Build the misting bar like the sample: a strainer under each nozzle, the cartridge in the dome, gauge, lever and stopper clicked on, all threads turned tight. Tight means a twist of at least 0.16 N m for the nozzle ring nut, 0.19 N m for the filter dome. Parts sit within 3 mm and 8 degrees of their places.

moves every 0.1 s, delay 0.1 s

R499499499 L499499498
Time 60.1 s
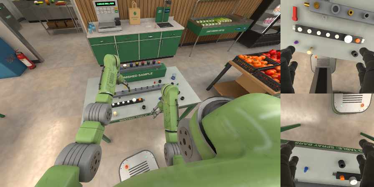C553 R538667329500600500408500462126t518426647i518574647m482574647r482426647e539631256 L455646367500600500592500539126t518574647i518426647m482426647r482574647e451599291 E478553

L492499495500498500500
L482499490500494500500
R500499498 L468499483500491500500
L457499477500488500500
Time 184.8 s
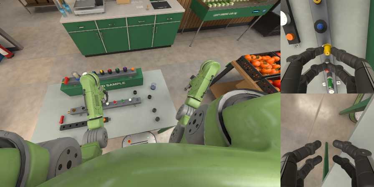C562 R598667344500600500419500441022t518481646i518519647m482519646r482481646e561626280 L429671322499600501494499600009t518512646i518487646m482494643r482506644e444631249 E490562

L505504497
hold
L500500499
hold
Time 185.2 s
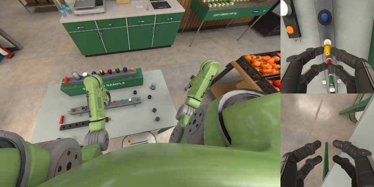C563 R598667344500600500419500441022t518481646i518519647m482519646r482481646e561626280 L432672321500600500493500600009t518512646i518487646m482494643r482506644e445632248 E490562

L499500499
L499506499
L499513500
L500516499
L500515499
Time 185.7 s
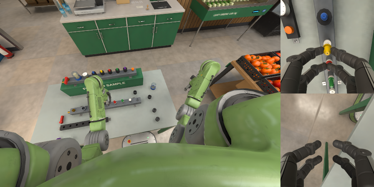C562 R598667344500600500419500441022t518481646i518519647m482519646r482481646e561626280 L432676321500600500493500600009t518512646i518487646m482494643r482506644e445634248 E490562

L500511499
L500508499t500493497i500510496m500505498r500495498
L499506498t500498499i500504499m500502499r500498499
L499504498t500501500i500499500m500499500r500501500
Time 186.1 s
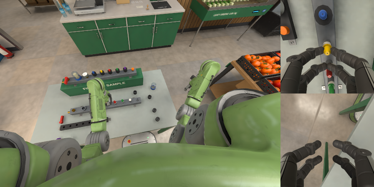C562 R598667344500600500419500441022t518481646i518519647m482519646r482481646e561626280 L432681321500600500493500600010t518512646i518487646m482494643r482506644e445636247 E490562

Lt500501500i500499500m500499500r500501500
Lt500502500i500498500m500498500r500502500
Lt500502500i500498500m500498500r500502500
Lt500504500i500496500m500496500r500504500
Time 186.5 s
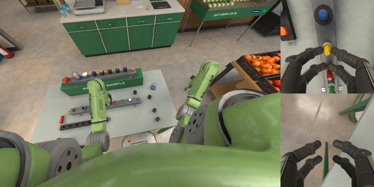C562 R598667344500600500419500441022t518481646i518519647m482519646r482481646e561626280 L432682321500600500493500600015t518515646i518485646m482492644r482508644e445636247 E490562

Li500497500m500494501r500507501
Lm500492502r500508502
Lt500502500i500499500m500493502r500507502
L500496499i500499500m500495502r500505502
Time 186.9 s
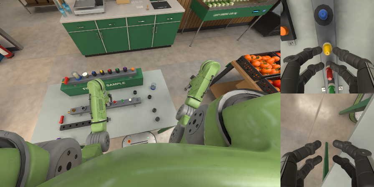C562 R598667344500600500419500441022t518481646i518519647m482519646r482481646e561626280 L432682321500600500493500600020t518518646i518482646m482485645r482515645e445636247 E490562

L500492499m500497501r500503501
L500488499m500498501r500502501
L499485499t500502500i500498500m500497500r500503500
L487484500
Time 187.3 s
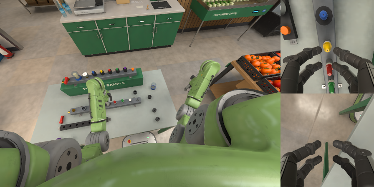C562 R598667344500600500419500441022t518481646i518519647m482519646r482481646e561626280 L432678321500600500493500600023t518519646i518481646m482482646r482518646e445635247 E490562

L471485500m500498500r500502500
L458490500
L450496500
L447500499
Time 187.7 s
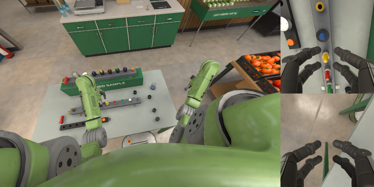C562 R597667344500600500419500441022t518481646i518519647m482519646r482481646e561626280 L418673322500600500493500600026t518521646i518479646m482480646r482521646e442631250 E490562

L447500498
L447499495
L447499492
L449500488
